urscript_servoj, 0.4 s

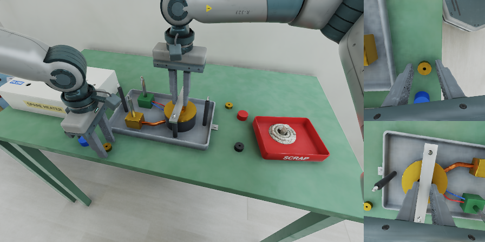R joints 107 25 -95 105 -75 88 -79, 557 -65 918, 0 0 -100, 37 93 0, 23. L joints 125 33 -130 127 103 -59 155, 474 170 837, 0 0 -100, -97 26 0, 46. Torso joints 556. Camera 135 -11 1280, 67 -10 -73, -14 -99 0
servoj([1.8616, 0.4317, -1.6653, 1.8255, -1.3106, 1.5348, -1.3870]) # right
rq_move(210) # right
servoj([2.1788, 0.5729, -2.2682, 2.2247, 1.8062, -1.0228, 2.7125]) # left
rq_move(164) # left
set_torso([0.556])

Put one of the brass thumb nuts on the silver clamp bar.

servoj([1.8571, 0.4326, -1.6674, 1.8282, -1.3157, 1.5316, -1.3855]) # right
rq_move(255) # right
servoj([2.1775, 0.5731, -2.2684, 2.2247, 1.8056, -1.0227, 2.7122]) # left
rq_move(244) # left
